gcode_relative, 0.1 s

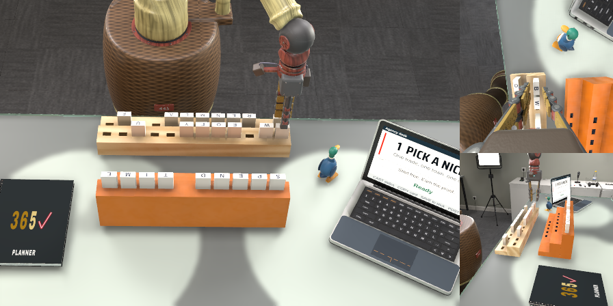R 503 311 129, 0 -1 -100, 100 -6 0, 28. Camera 1821 -1 1590, -63 9 -77, 8 100 4

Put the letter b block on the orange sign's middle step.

G4 P0
